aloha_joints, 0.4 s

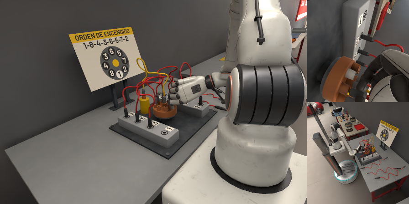R joints 64 36 122 -75 -85 -31, 495 -310 947, 90 -20 -38, 18 98 -8, 0, tips 19 54 153, 26 84 156, 9 64 89, -14 61 79, -32 59 72. Torso joints 588. Base. Camera 0 383 1328, 61 -67 -43, -76 -64 -7
[1.120, 0.622, 2.121, -1.313, -1.485, -0.536, 0.00, 0.019, 0.054, 0.153, 0.026, 0.084, 0.156, 0.009, 0.064, 0.089, -0.014, 0.061, 0.079, -0.032, 0.059, 0.072, 0.588, 0.000, 0.000, 0.000]

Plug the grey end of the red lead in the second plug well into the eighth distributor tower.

[1.116, 0.662, 2.111, -1.301, -1.472, -0.572, 0.00, 0.029, 0.080, 0.138, 0.031, 0.057, 0.138, 0.009, 0.064, 0.088, -0.015, 0.061, 0.079, -0.031, 0.059, 0.072, 0.587, 0.000, 0.000, 0.000]
